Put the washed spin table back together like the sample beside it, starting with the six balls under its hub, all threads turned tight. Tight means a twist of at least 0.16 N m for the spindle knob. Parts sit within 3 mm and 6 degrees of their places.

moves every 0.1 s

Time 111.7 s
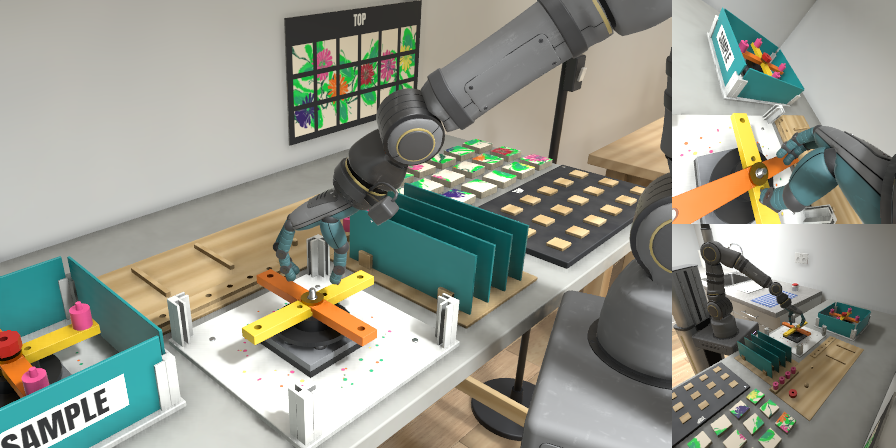C526 R492593418500600501404499528041t512513605i520566605m506566605e585507403

R510482565499503500500
R512490576499504500500
R513497581500504500500
R513500583500504500500
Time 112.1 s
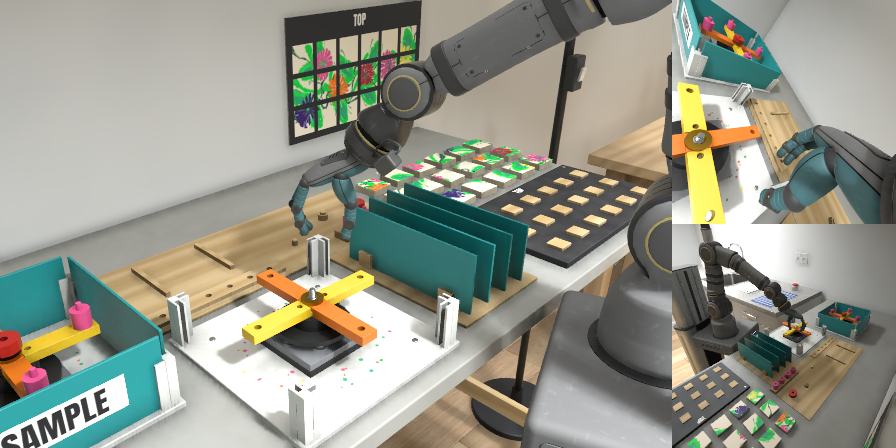C526 R496589441500600500405500533042t512512605i520566605m506566605e586507405

R513502584500504500500
R513502584501504500500
R513502584501504500500
R513502583501504500500
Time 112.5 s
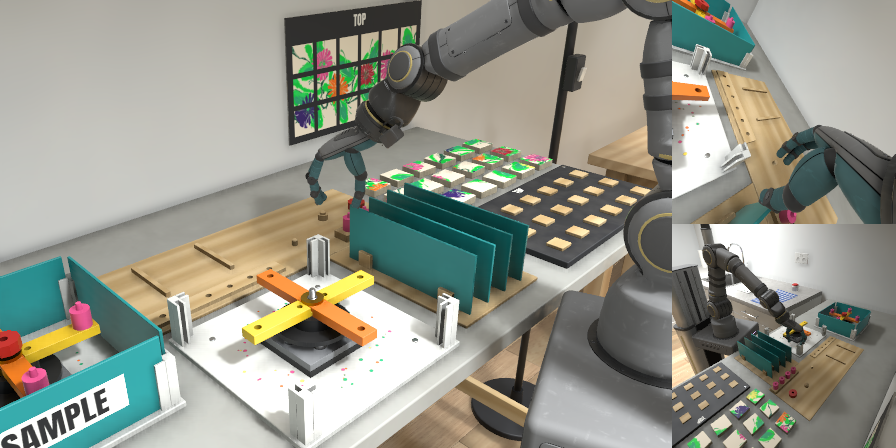C526 R500590467500600500407500537042t512512605i520566605m506566605e580508413

R513502583500504500500
R513502583500504500500
R514505583500504500500
R513509581500504500500e488526549
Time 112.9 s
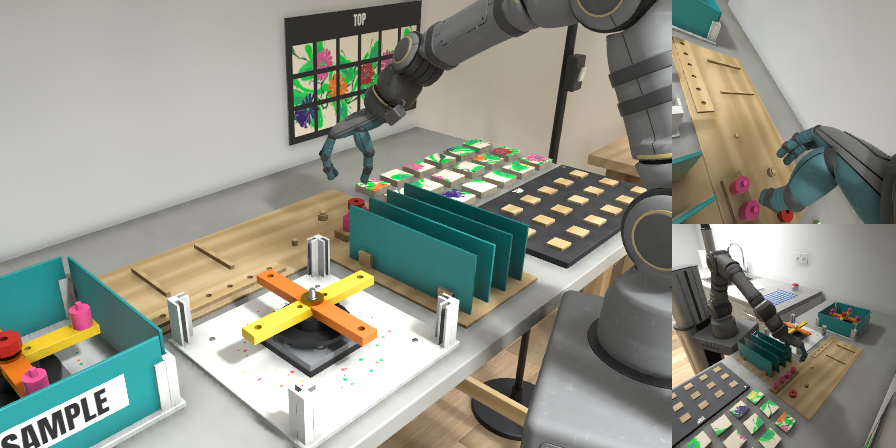C526 R504591490500600500408500540042t512512605i520567605m506566605e574514426

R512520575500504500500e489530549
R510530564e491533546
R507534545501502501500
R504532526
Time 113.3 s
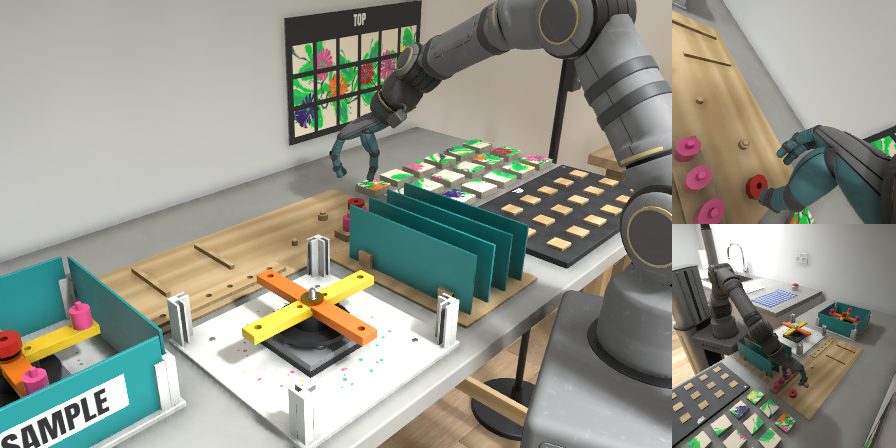C526 R508598512501600499410501543042t512512605i520567605m506566605e571523441

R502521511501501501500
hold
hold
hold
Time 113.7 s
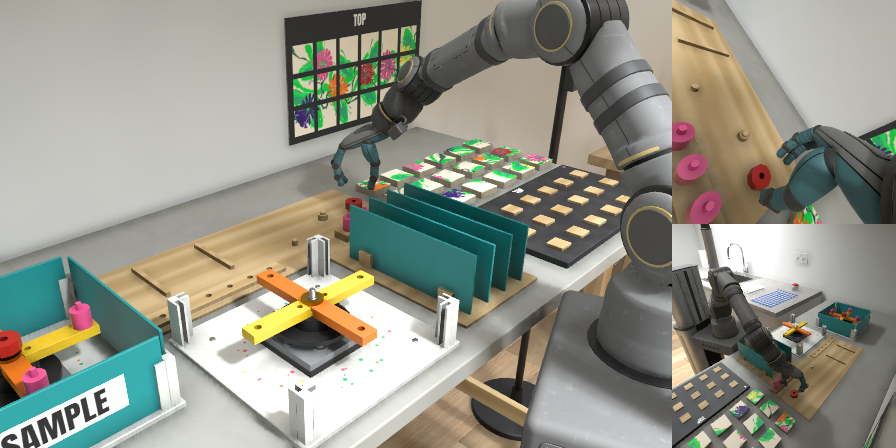C526 R508604514500600500410500544042t512512605i520567605m506566605e570526444

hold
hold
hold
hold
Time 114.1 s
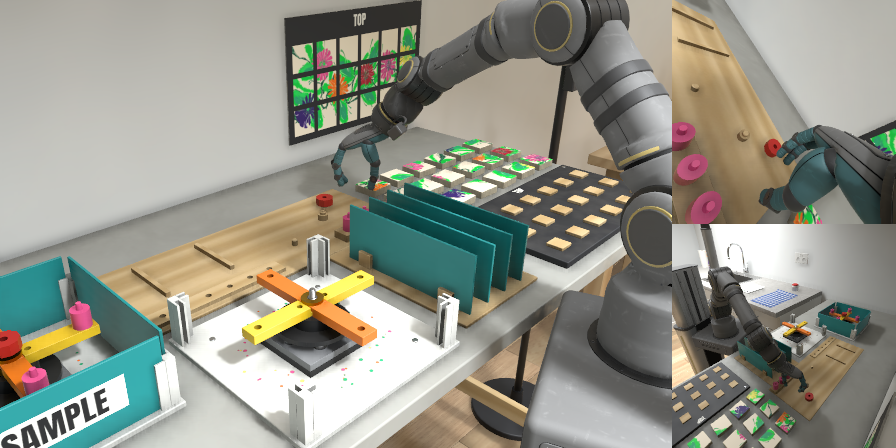C526 R508604514500600500410500544042t512512605i520567605m506566605e571526444

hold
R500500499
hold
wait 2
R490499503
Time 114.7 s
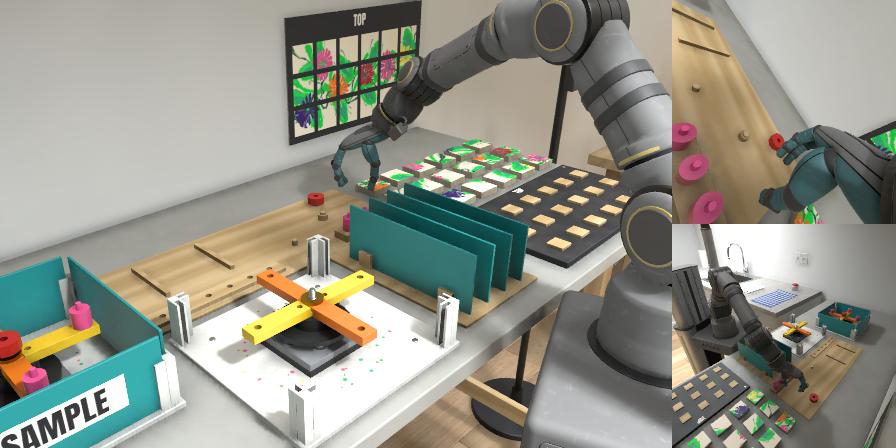C526 R508604514500600500410500544042t512512605i520567605m506566605e571526444

R479499506
R463500511
R453500514
R454500514
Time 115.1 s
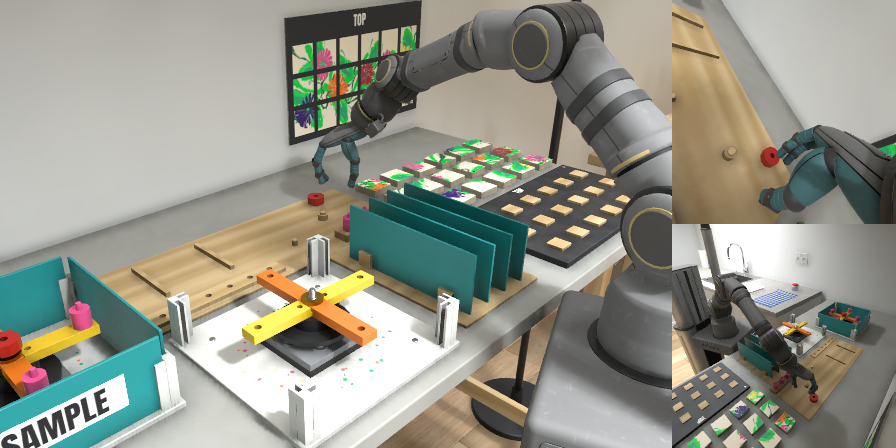C526 R498603518500600500410500544042t512512605i520567605m506566605e565531446

R463500511
R477500506
hold
hold
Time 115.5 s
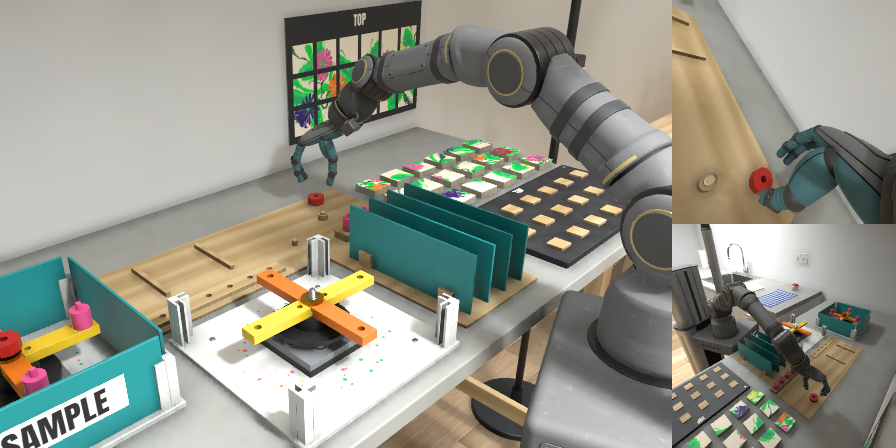C526 R490604520500600500410500544042t512512605i520567605m506566605e559539449

hold
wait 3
R500509501
R500519502
R500527502
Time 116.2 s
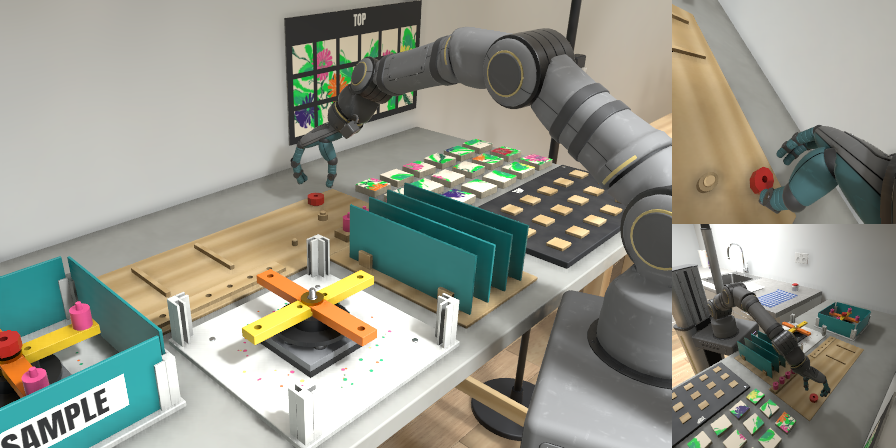C526 R490605520500600500410500544042t512512605i520567605m506566605e559540449

R500528501t500504500i500497500m500497500
R500520500t500506500i500495500m500495500
R500512500i500495500
Rt500505500i500495500m500495500
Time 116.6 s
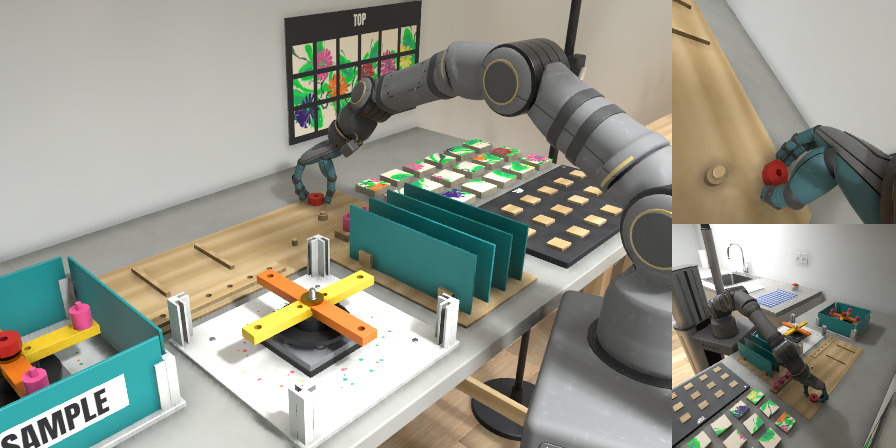C526 R490613520500600500410500544033t512517605i520563605m505562605e558543451

Rt500505500i500495500m500495500
Ri500495500m500495500
Rt500505500i500495500m500495500
Rt500502500i500499500m500499500
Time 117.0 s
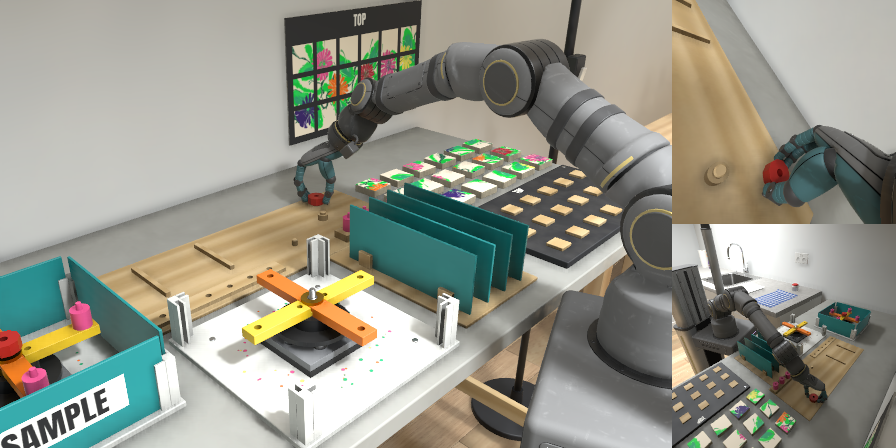C526 R490613520500600500410500544026t512519605i520558606m506558606e558543451

Rt501507498i499498499m500498499
Rt501511497i499496499m500497498
Rt501512497m500495498
Ri499494498m500494498
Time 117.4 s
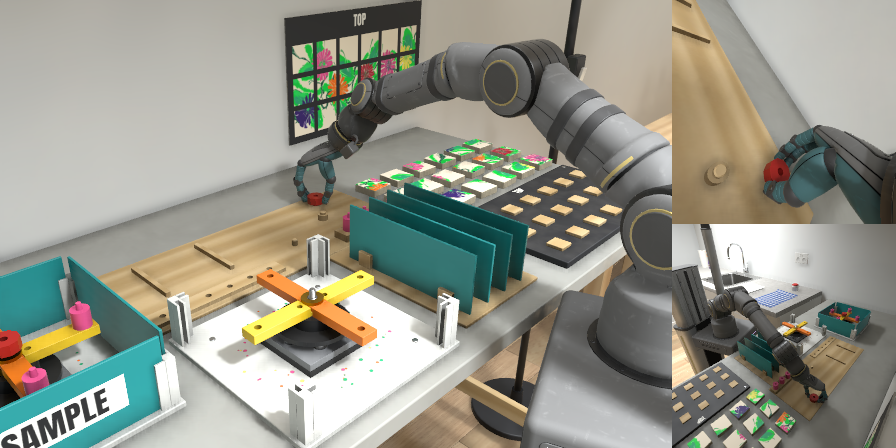C526 R490613520500600500410500544025t513521604i520558606m506559605e558543451

hold
hold
R500491496500498500500i500495499
R500482490500493500500
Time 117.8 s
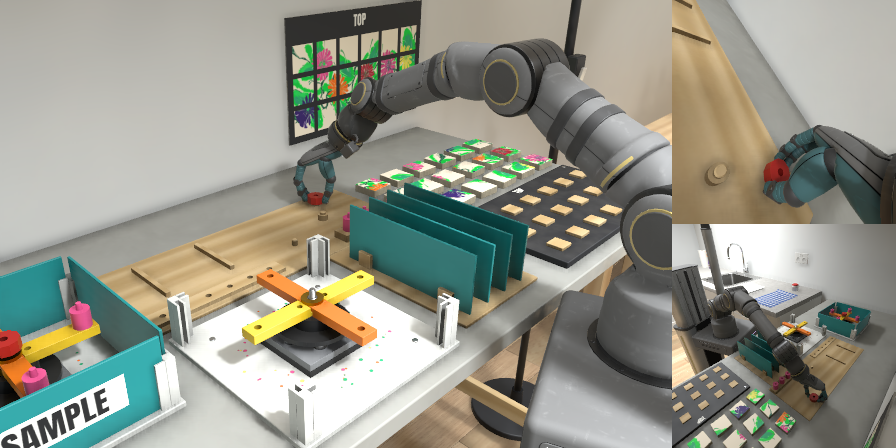C526 R490612520500600500410500543024t513521604i520558605m506558605e558543451

R501475474500482500500
R501474458500471500500
R502476444500461500500
R502479437500456500500
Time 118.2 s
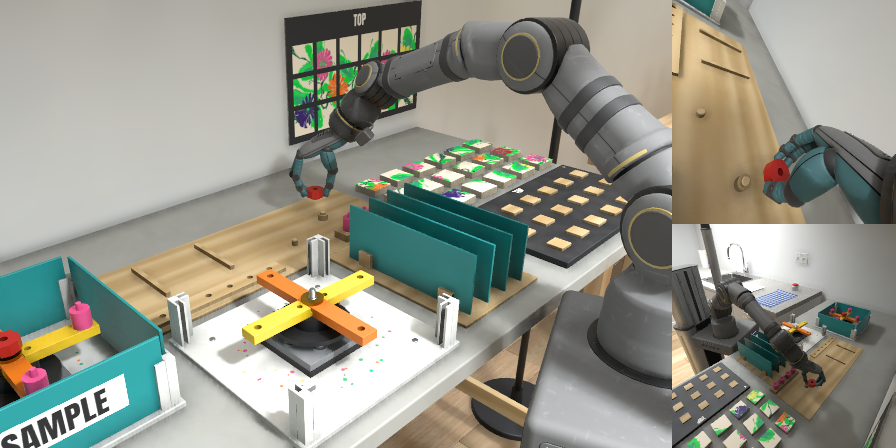C526 R490605507500600500401500514024t513521604i521558605m506558605e563536448

R502482433500454500500
R502483432499453500500
R502484431499452500500
R502483432499452500500
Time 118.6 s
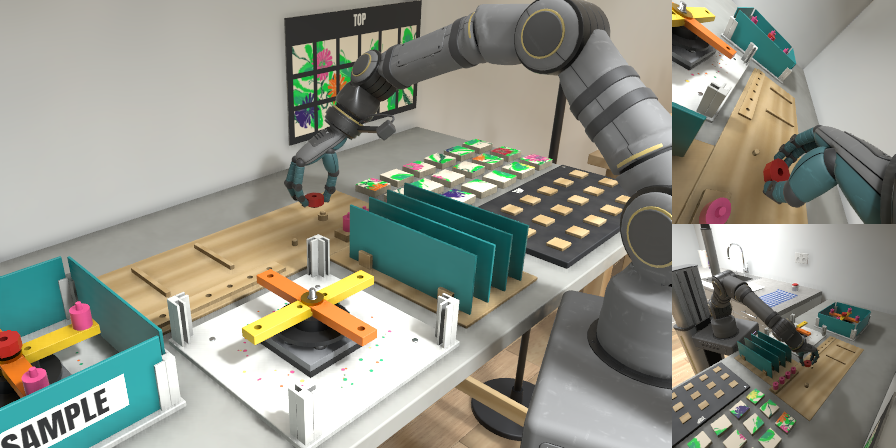C526 R491600486500600501406500465024t513521604i521558605m506558605e567530446

R502483431499452500500
R502483431499452499500
R502484431499452499500
R503484432499452499500
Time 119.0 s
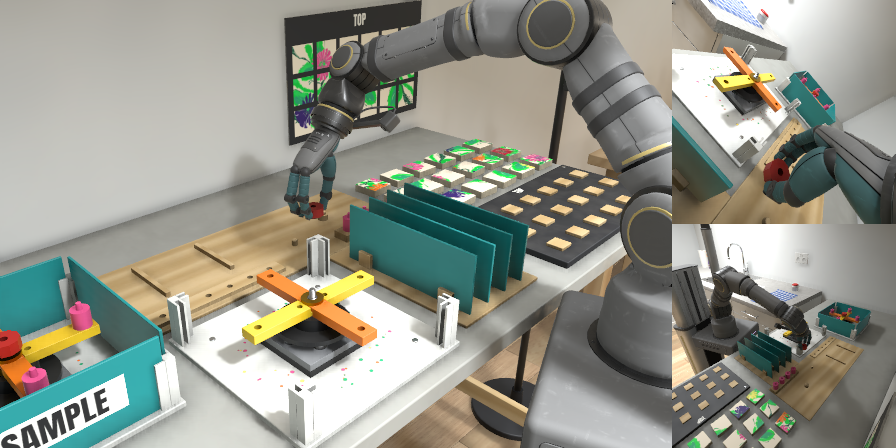C526 R491594465500600500436500423024t513521604i521558605m506558605e566527442

R503484432499453500500
R502483432499453500500
R502483432499453500500
R502484432499453499500
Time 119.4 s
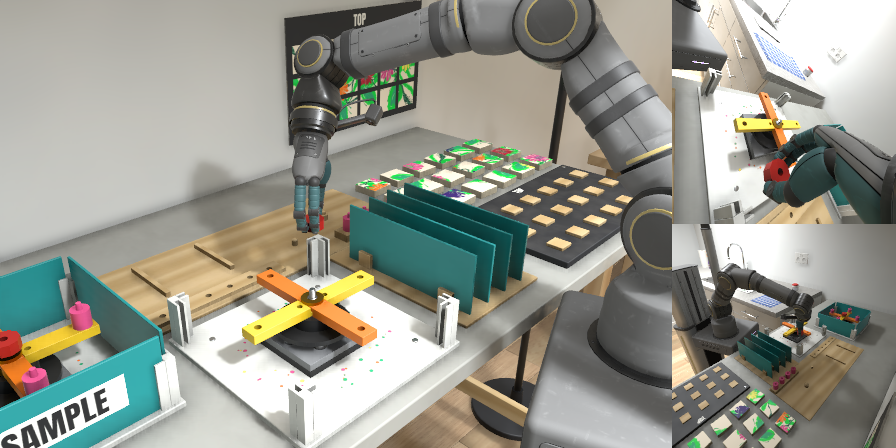C526 R491590446499600500476500403024t513521604i521558605m506558605e563526438

R502485432499453499500
R502489433500453499500
R502499437500456500500
R502510445500461500500
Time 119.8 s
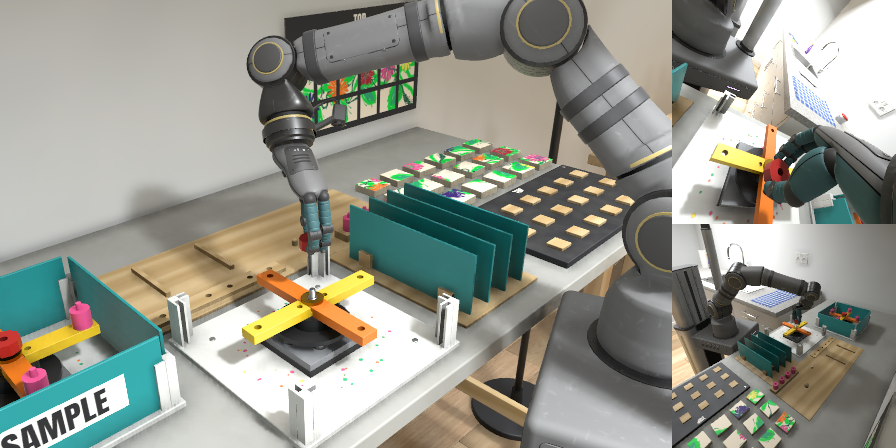C526 R492587422500600500532500405024t513521604i521558605m506558605e556526432

R502519461499473500500
R501521477499484500500
R501517491
hold
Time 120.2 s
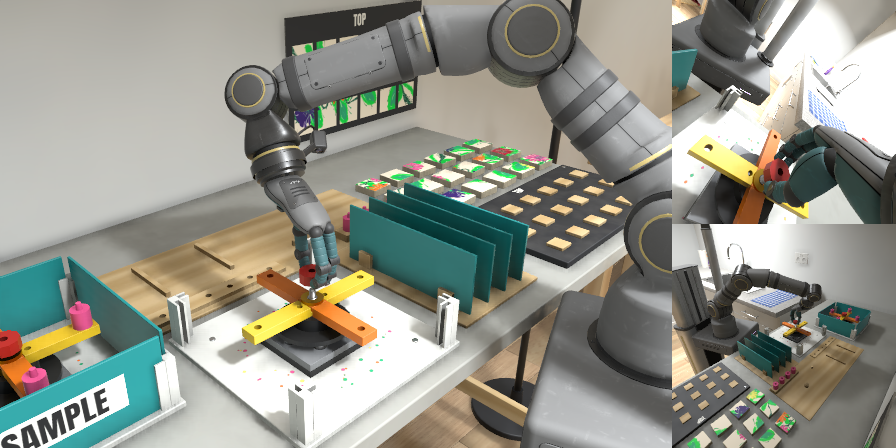C526 R492592414500600499549499413024t513521604i521558605m506558605e552528430

hold
R500500500500500500500
hold
hold
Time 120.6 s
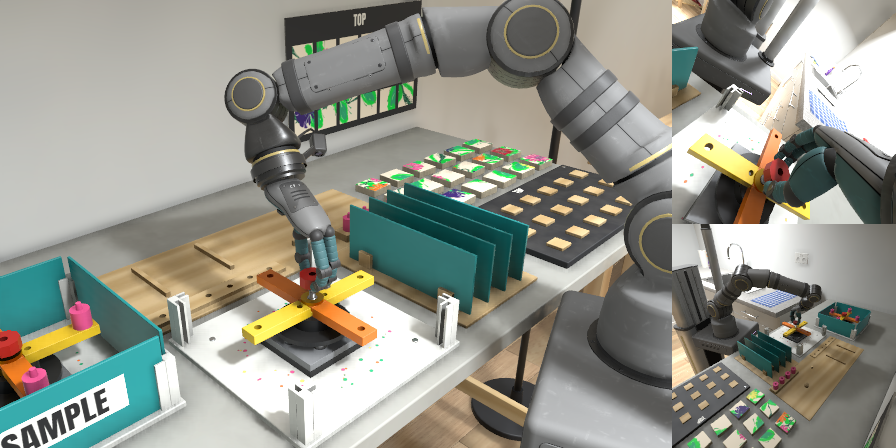C526 R492593414500600499550499413024t513521604i521558605m506558605e552529430

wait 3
R500501501499500501500
R500502502499500502500
R500504502
R500505501
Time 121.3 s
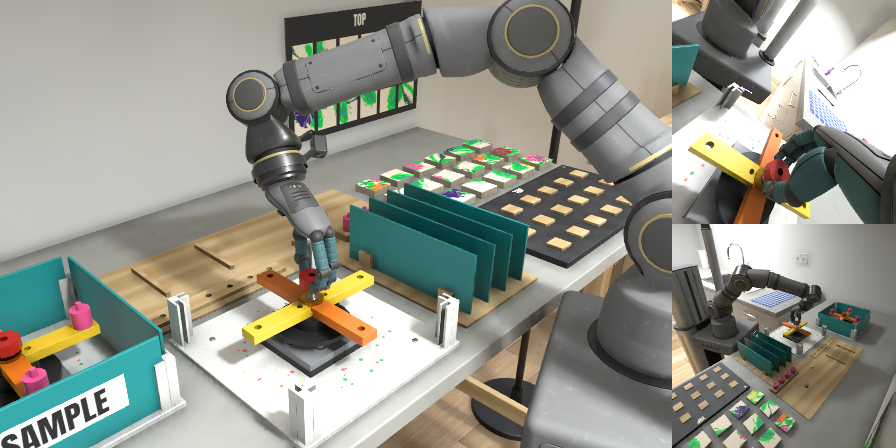C526 R492594414499600499550499413024t513521604i521558605m506558605e552528430

R501506500
R501506500
R501505501
R500503501
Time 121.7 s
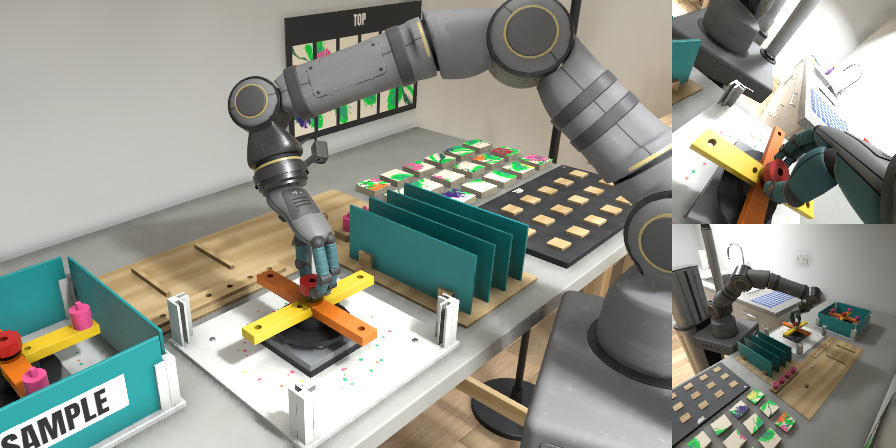C526 R492595414499600498550499413024t513521604i521558605m506558605e552529431

hold
hold
R500500500501525499500
R500500500501549498500e529474494
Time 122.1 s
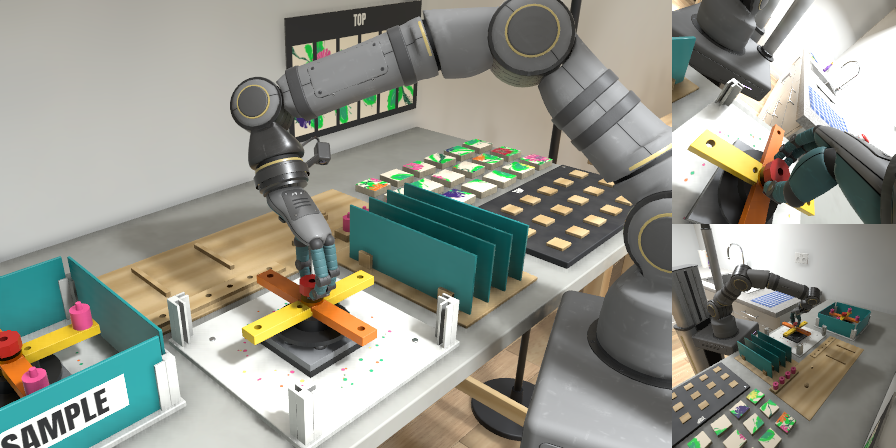C526 R492596414499600499541500409024t513521604i521557605m506558605e552528431

R500500500501571498500
R500500501500580499500
R500500501500582500500
R500501501500583500500
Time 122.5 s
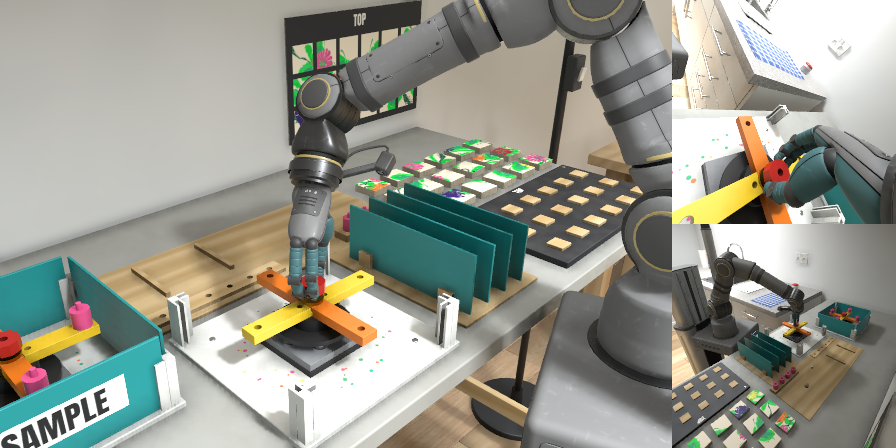C526 R492596414500600500459500409024t513520604i521557605m506558605e566516425

R500501502500582500500
R501501502500580500500
R501501502500567500500
R501501502500552500500
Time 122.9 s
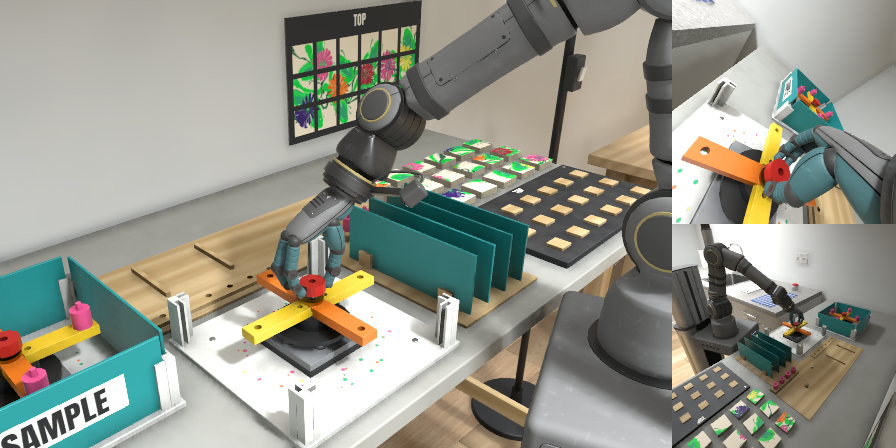C526 R492596414501600500405501469024t512521604i521558605m506559605e579508410

R501501502500539500500
R501501502500533500500
R501501502501530500500
R501501501501530500500
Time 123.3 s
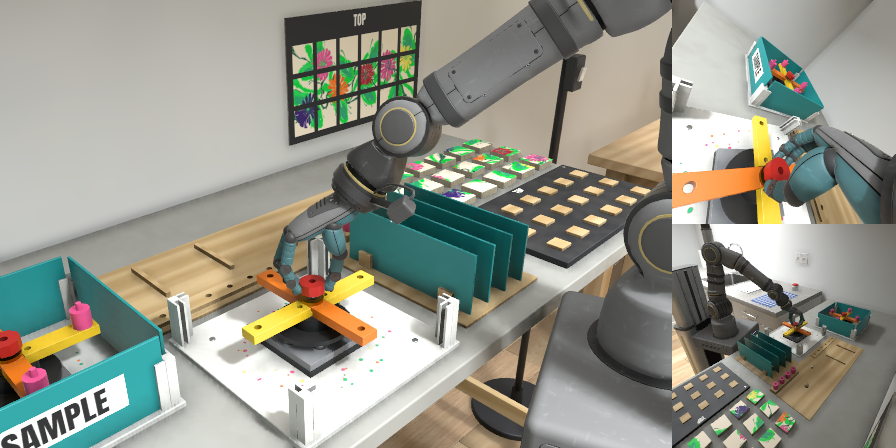C526 R492596414500600500400500506024t513522604i521559605m506559605e583507405

R501501501500529500500
R501501501500529500500
R500501501500529500500
R500501501501530499500
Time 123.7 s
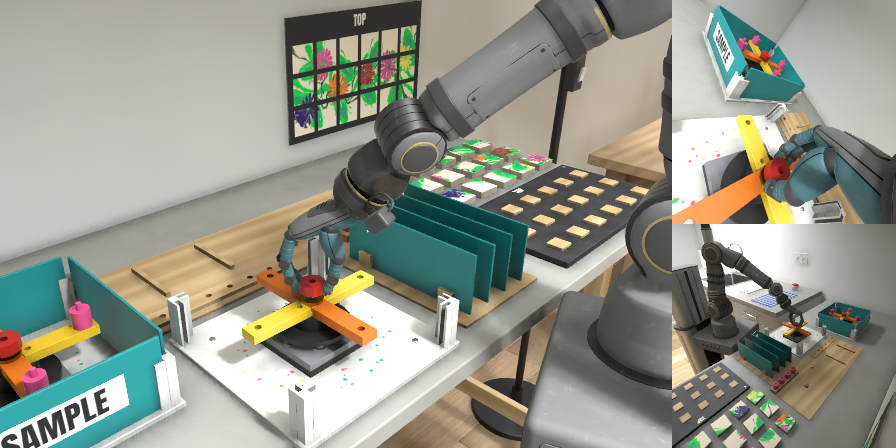C526 R492596414500600499407501537024t513522604i521559605m506560605e584507403

R500501502501535499500t500508498i498493499m499492498
R500501502501549499500
R500501502502564499500
R500500502502575500500
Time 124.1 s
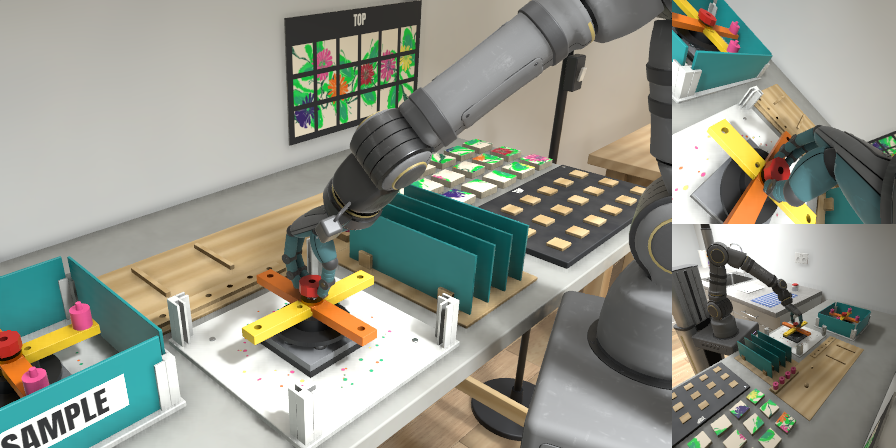C526 R492596414501600498439502579024t514522604i520559606m505559605e579508405

R500500502502581500500
R501500501502582500500
R501501501502583499500t499510498m500494498
R502501500501583498500
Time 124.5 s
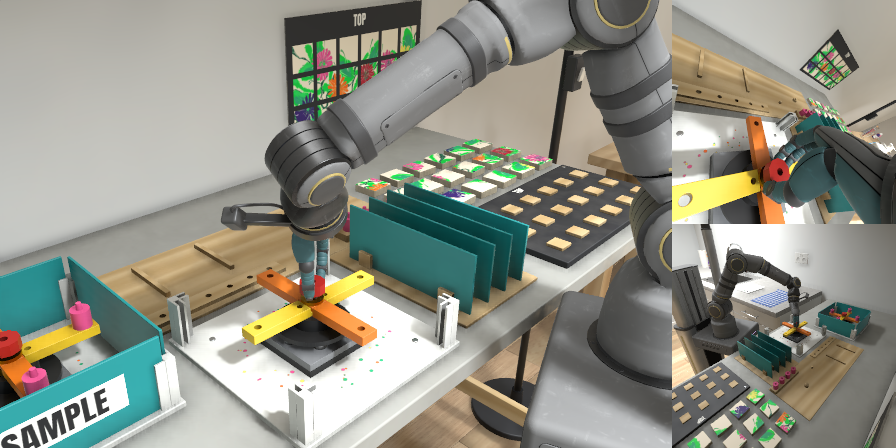C526 R492596414499600499523501597024t513521604i520557605m505558605e560515408

R501501500501575498500t499507498i500497499m500496499e450537506
R502500500501552498500t500502500i500499500m500499500
R501500500501528498500t500499500i500501500m500501500
Rt500499500i500502500m500502500
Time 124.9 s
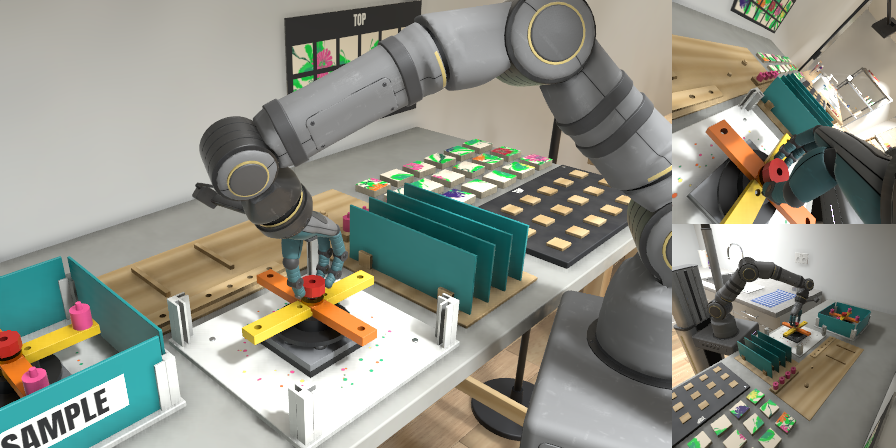C526 R492596414500600500571500570027t514519605i521558606m506559605e548524410

R501500500500503499500t500499500i499503500m500503500
Rt500498500i499503500m500503500
Rt500494500i499506500m500506500
Rt499494500i500505500
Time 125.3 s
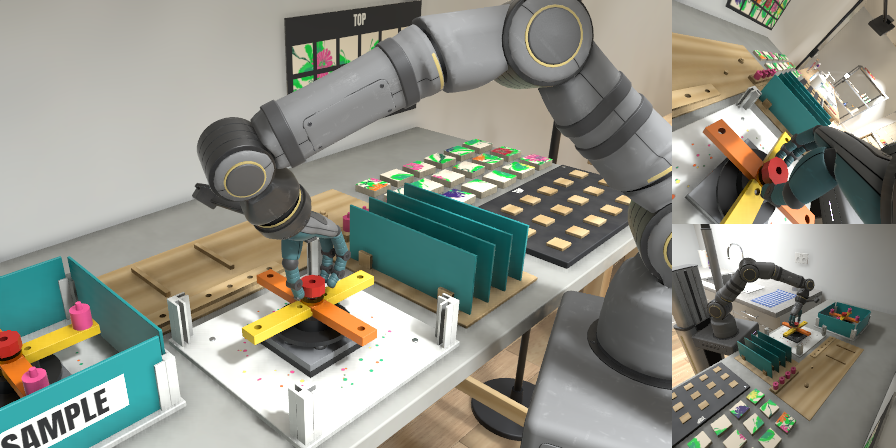C526 R492596414500600500572500569035t514516605i520563606m506563605e548525410

Rt499496500
R500499501
hold
R500499502
R500499502
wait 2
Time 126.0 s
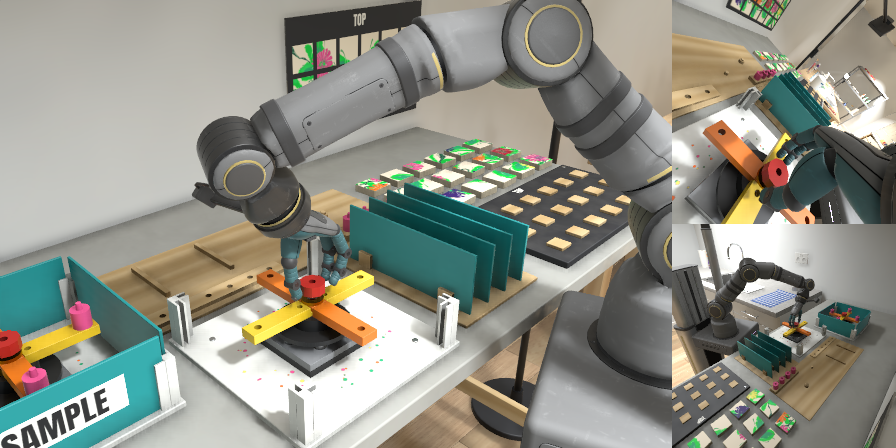C526 R492596414500600500572499569040t513513605i520566606m506566605e548525410

hold
R500499501500475500500
R500500501500450500500
R500499501500429500500
R501499501500421500500
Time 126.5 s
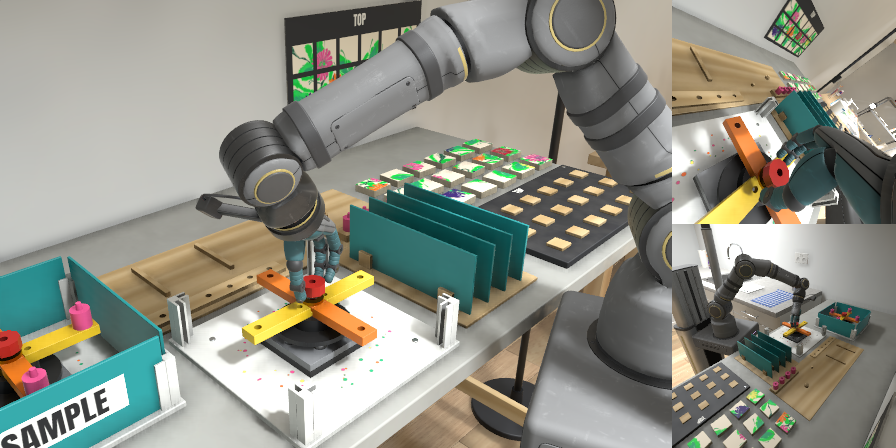C526 R492596414500600500540500592040t513513605i520566606m506566605e554519409

R500499501500419500500
R501499501500418500500
R501499500500418500500
R502500500500420500500
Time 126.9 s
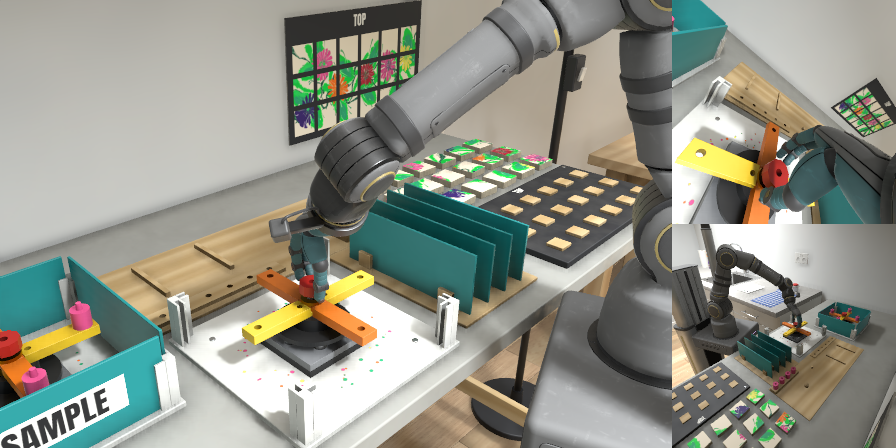C526 R492596415500600500455500589040t513513605i520566606m506566605e573510406

R501500500500433500500
R500499500500449501500
R499499501500462501500
R499499501499467501500
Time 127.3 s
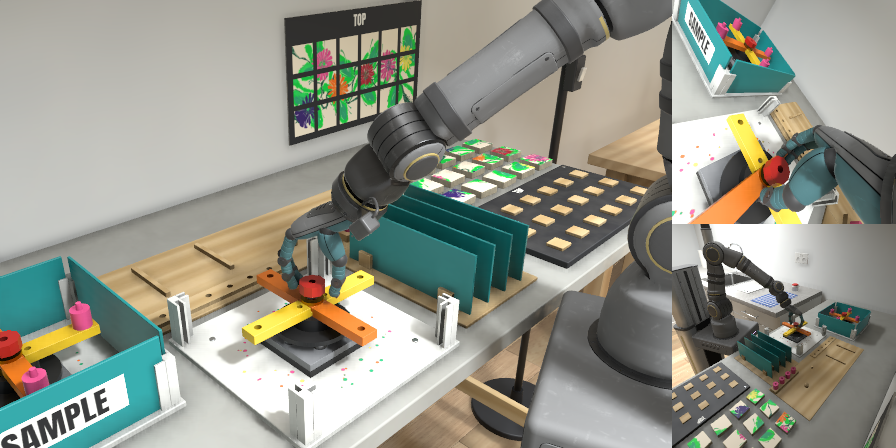C526 R492596414501600500410501544040t513513605i520566606m506566605e583507403

R499499501500469500500
R499499502500469500500
R499499502500469500500
R499500502500469501500
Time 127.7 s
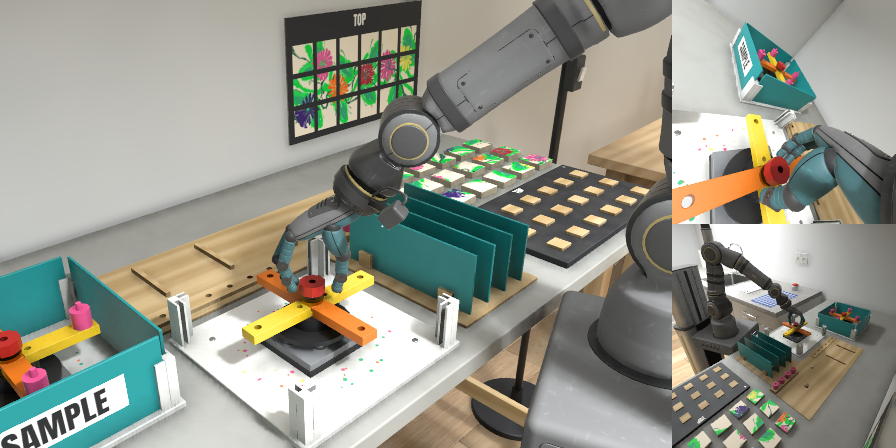C526 R493596415501600500401501512040t513513605i520566606m506566605e584507404

R499499501500469501500
R498499500500469501500
R498499500499463501500
R499499500499448500500
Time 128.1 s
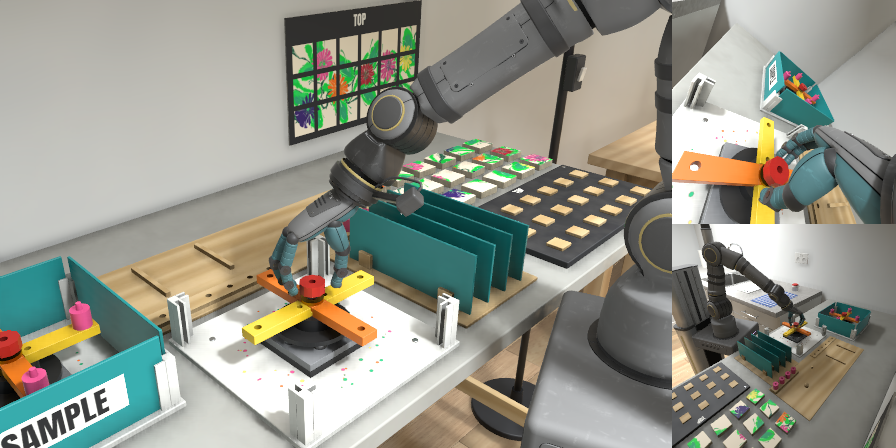C526 R492596415501600501402501478040t513513605i520566606m506566605e581508407

R499499500499433500500e470514541
R499499500499423501500
R500500501499419501500
R500500502499418501500
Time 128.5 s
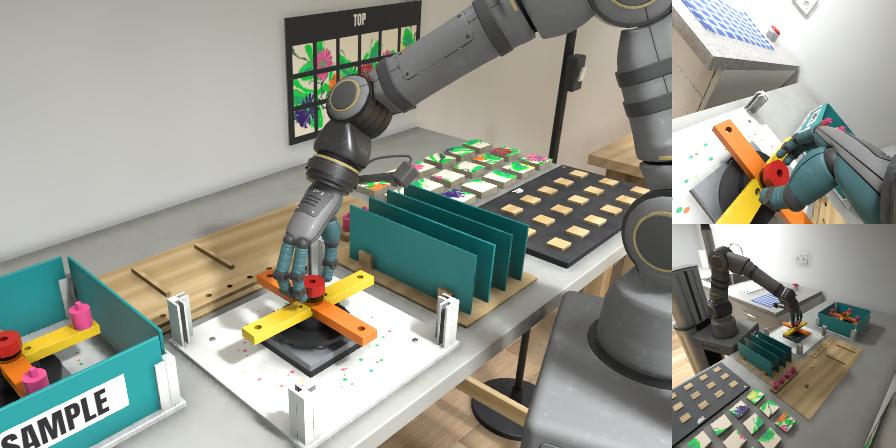C526 R492596414500600500444500417040t513513605i520566606m506566605e571513421

R501500502500418500500t500506500i500495500m500496500
R501501502500418500500m500495500
R501500502500428499500t500506500i500494500
R500500502500451499500t500505500i500494500m500495500
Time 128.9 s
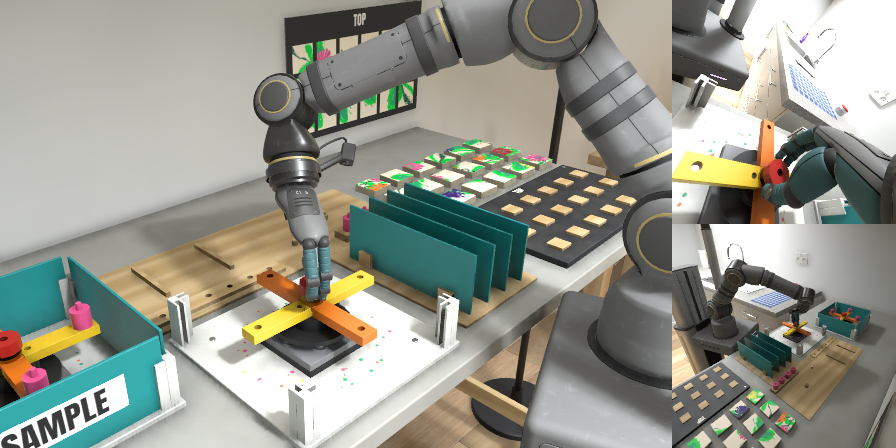C526 R492596414499600500529500404031t513518605i520561606m506562605e555525430

Rt500500499i500494500m500495500
Rt500499500i500494500m500498500
R501499500500498500500t500504499i500498499
R501500501t500509499i499496499m500498499
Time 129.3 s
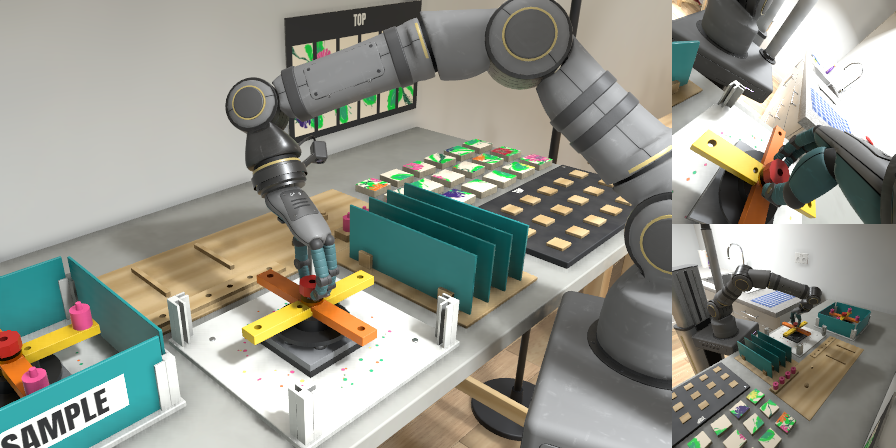C526 R492596414500600500549500413028t513518604i520558606m506559605e551529430

R501500501500509500500t501513497i499495498m500496498
R501500501500532500500
R501499500500556500500i499493498m500495498
R501499500500573500500
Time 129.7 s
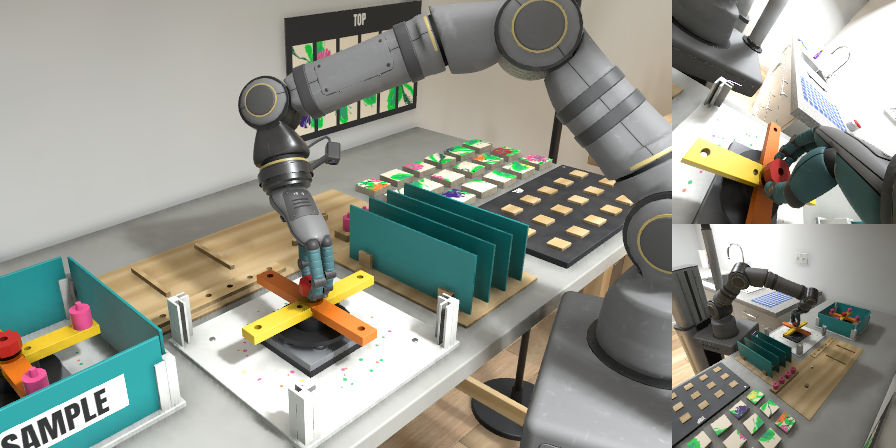C526 R492596414500600500527500404025t512521604i520558605m506559605e556525430

R500499500500580500500
R500499501500582500500t502511498
R500499501500583500500
R500499501500583500500
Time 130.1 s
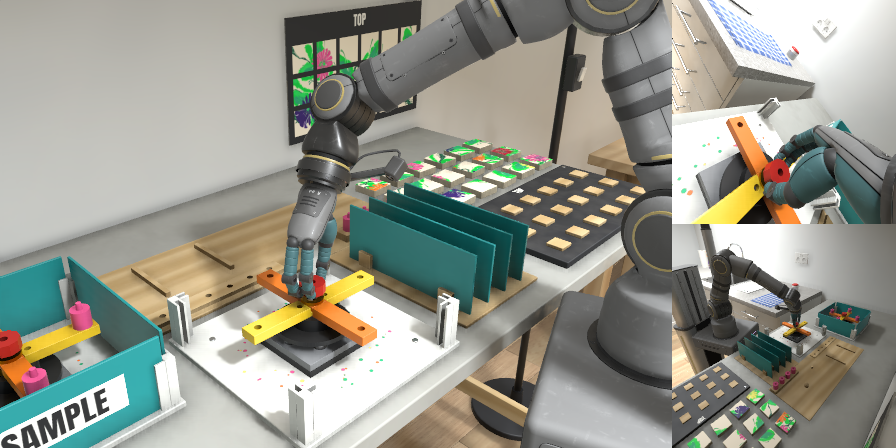C526 R492596414501600500444501417025t512520604i520557605m506558605e571513421

R501499502500577501500
R501499502500562501500
R501499502500547501500
R500500502500536500500
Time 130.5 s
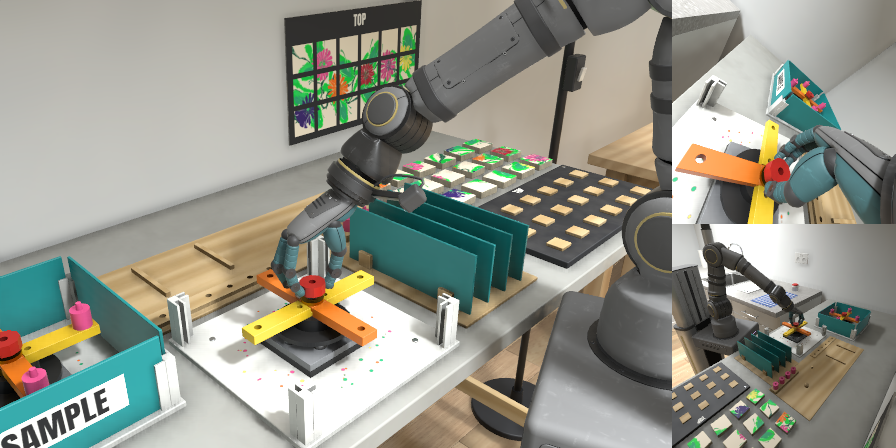C526 R492596414501600500404501472025t512521604i520558605m506559605e581508408

R500500502500532500500
R500500501501531500500
R500499501501530500500
R500499501501529500500
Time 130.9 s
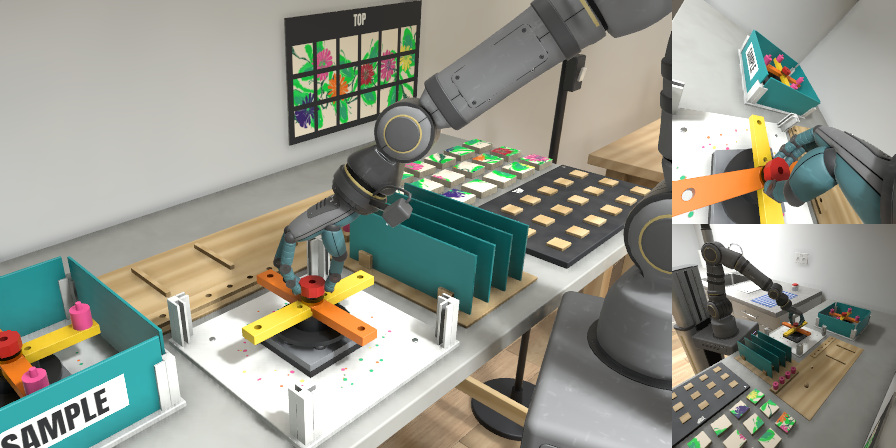C526 R492596414501600500401501513025t513522604i520559605m506559605e584507404

R500499501500529500500
R500500501501529500500
R500499502501530500500
R500500502501538500500
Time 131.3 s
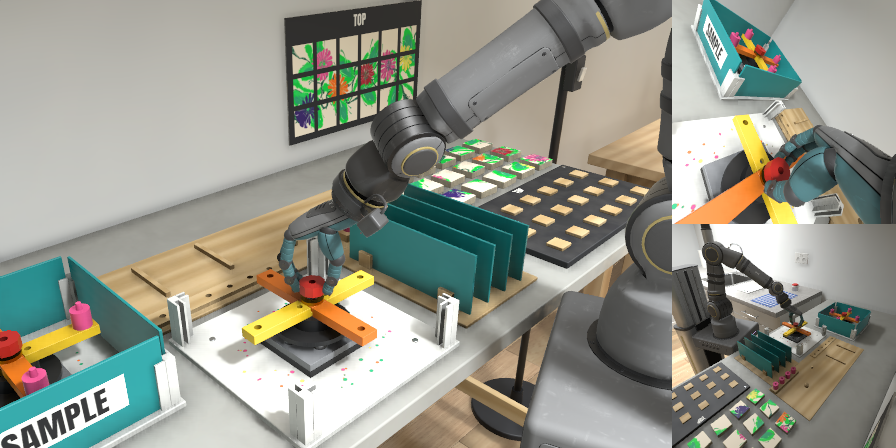C526 R492596414501600499410501543025t513522604i520559605m506560605e583507403

R500500502501554500500
R499499502502568500500
R499499502502578500500
R499499503502581500500
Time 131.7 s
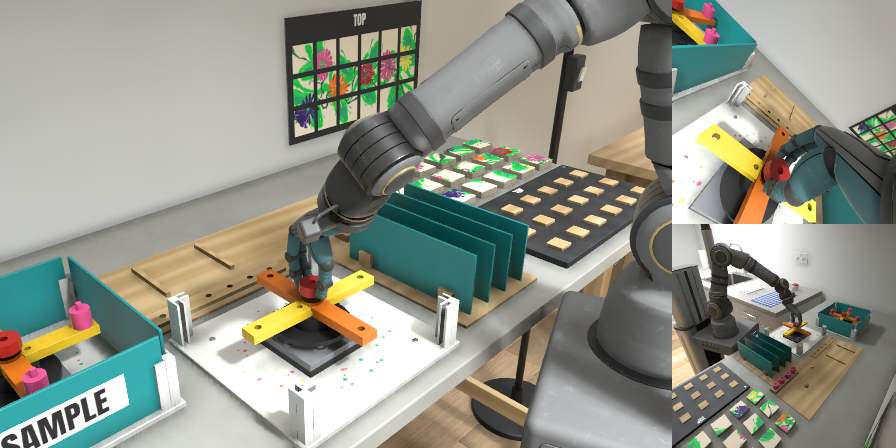C526 R492596414500600498453502588025t513522604i520559605m506559605e573510407

R500499503502583500500
R501500502502583499500
R501500501501582499500
R501499501501568499500t501506499i500497500m500498500
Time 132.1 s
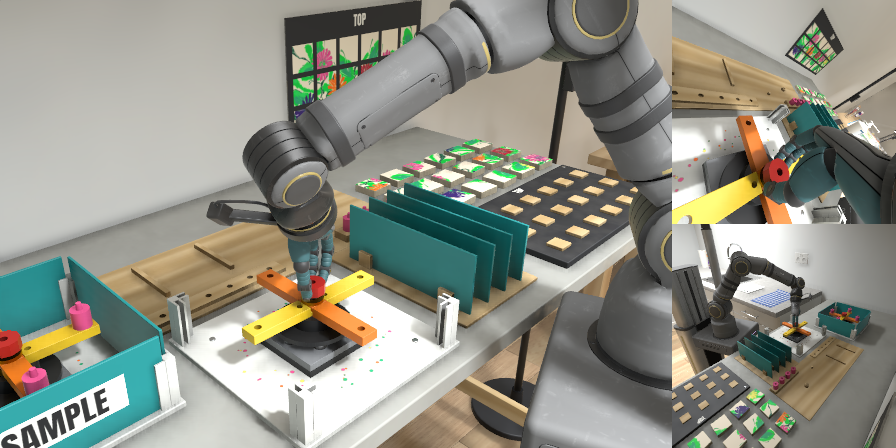C526 R492596414499600499540501592025t513520605i520557605m506558604e554519409

R501498501501545499500t500501500i500501500m500501500
Rt500499500
Rt500499500i500502500m500502500
Rt500498500i500502500m500503500
